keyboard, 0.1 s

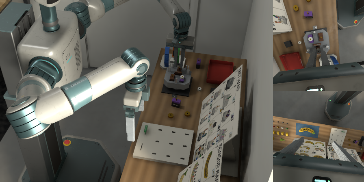R -13 1021 937, 0 100 0, 22 0 98, 128. L 199 1314 1598, 0 100 0, -97 0 26, 18. Base. Camera 1435, -1 68 73, 100 1 0

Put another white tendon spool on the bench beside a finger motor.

L> a11 s21 e3 x18
